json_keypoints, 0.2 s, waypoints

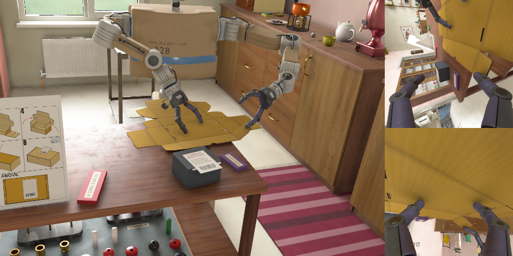R 486 31 817, 43 49 -76, -75 66 0, 98, tips 0 -58 146, 0 57 146. L 564 214 902, 44 -81 -38, -12 36 -93, 99, tips 0 58 146, 0 -58 147. Base. Camera 1860 -245 1497, -88 18 -44, 16 98 6
{"right": {"points": [434.3, -28.5, 907.5, 530.3, -8.4, 816.6, 441.5, 69.6, 816.9], "thumb": [0.0, -57.7, 145.5], "index": [0.0, 57.1, 145.9]}, "left": {"points": [510.9, 311.4, 947.4, 556.7, 235.1, 847.2, 571.3, 192.2, 957.6], "thumb": [0.0, 58.2, 146.3], "index": [0.0, -57.7, 146.8]}, "base": [0.0, 0.0, 0.000]}

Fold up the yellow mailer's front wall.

{"right": {"points": [433.7, -28.6, 898.6, 528.9, -9.5, 806.7, 440.2, 67.8, 806.2], "thumb": [0.0, -57.3, 145.9], "index": [0.0, 56.2, 147.0]}, "left": {"points": [512.1, 320.6, 925.3, 558.0, 244.3, 825.2, 572.6, 201.5, 935.5], "thumb": [0.0, 58.3, 146.2], "index": [0.0, -57.9, 146.7]}, "base": [0.1, -0.1, 0.000]}
